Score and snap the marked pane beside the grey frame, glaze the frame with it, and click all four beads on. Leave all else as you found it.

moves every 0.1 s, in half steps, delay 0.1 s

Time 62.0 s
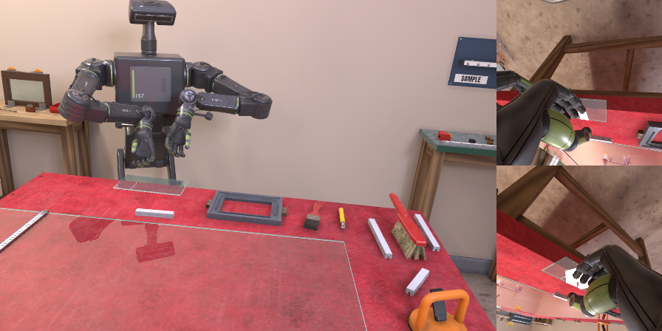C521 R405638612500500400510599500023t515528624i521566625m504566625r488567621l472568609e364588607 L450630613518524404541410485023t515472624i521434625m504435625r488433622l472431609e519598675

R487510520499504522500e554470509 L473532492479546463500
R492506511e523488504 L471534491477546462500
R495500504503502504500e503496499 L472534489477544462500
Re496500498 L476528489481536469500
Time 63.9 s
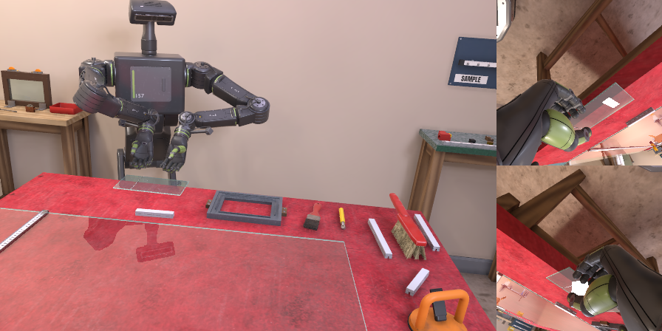C521 R404642614498500400500600500023t515528624i521566625m504566625r488567621l472568609e371585608 L440642609477500403500400500023t515472624i521434625m504435625r488433622l472432609e518603676

R501548469 L496550470
R501554460498498499500 L495554463498500499500
R500538459e475516496 L492536461
R500514462e462510491 L492514461
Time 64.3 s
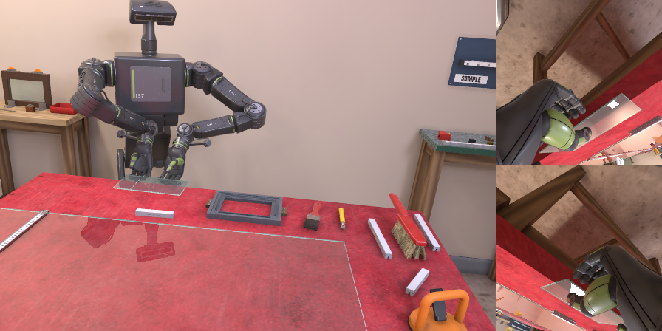C521 R405652606499499400500600499023t515528624i521566625m504566625r488567621l472568609e368588607 L439652601477500403500400501023t515472624i521434625m504435625r488433622l472431609e514608673

R500502463e456512492 L491500463
R499498465e458508493 L491498466
R497498471e469502494 L493498471
R500498479 L494498478
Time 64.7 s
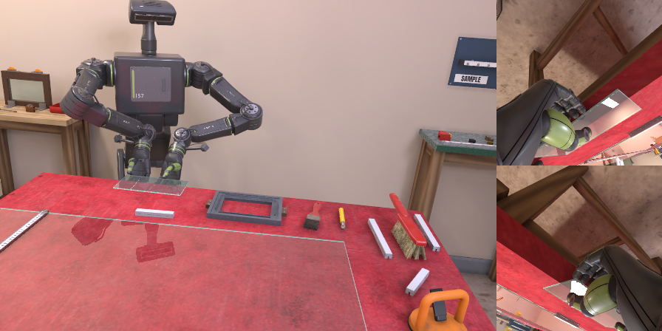C521 R404652598499500400500600500023t515528624i521566625m504566625r488567621l472568609e360590606 L437652594477500403500400500023t515472624i521434625m504435625r488433622l472432609e510607669

R500498488
hold
L499496502
hold
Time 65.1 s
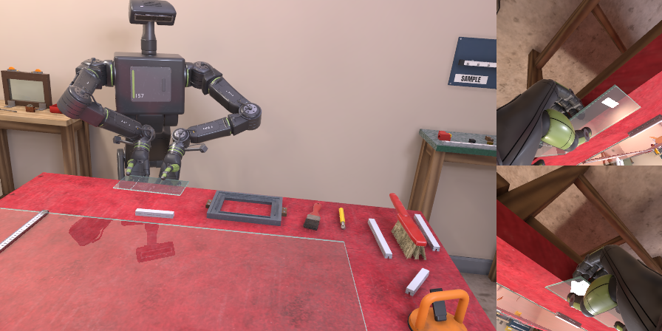C521 R404652596499500400500600500023t515528624i521566625m504566625r488567621l472568609e359590606 L437652592477500403500400500023t515472624i521434625m504435625r488433622l472432609e510607668

Rt500505500i500496500m500496500r500495500l500495500 Lt500495500i500504500m500504500r500505500l500505500
hold
Rt500505500i500496500m500495500r500495500l500495500 Lt500495500i500505500m500505500r500505500l500506500
Rt500504500i500496500m500495500r500495500l500495500 Lt500496500i500505500m500505500r500505500l500506500
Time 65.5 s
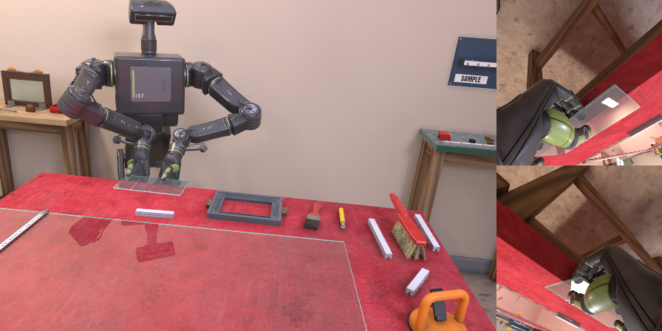C521 R404652596499500400500600500014t515533624i521562625m504562625r488562621l472564609e359590606 L437652592477500403500400500014t515468624i521438625m504439625r488438622l472437609e510607668

Rt500504500i500496500m500495500r500495500l500495500 Lt500496500i500505500m500505500r500505500l500506500
Rt500504500i500496500m500495500r500495500l500495500 Lt500496500i500505500m500505500r500506500l500506500
Rt500504500i500495500m500495500r500495500l500495500 Lt500496500i500505500m500505500r500506500l501506500
Rt500504500i500495500m500495500r500495500l500495500 Lt500496500i500505500m500505500r500506500
